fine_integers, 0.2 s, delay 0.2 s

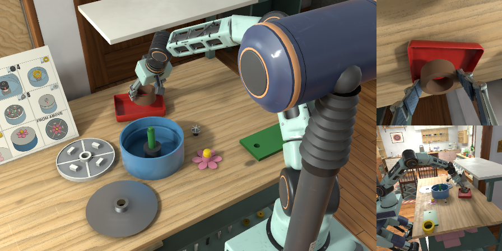R 725 48 79, 52 0 -86, 0 100 0, 79. Camera -370 543 932, 65 -40 -64, -53 -85 -1
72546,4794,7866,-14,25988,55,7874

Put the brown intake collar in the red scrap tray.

72762,4751,7266,31,25895,48,6945
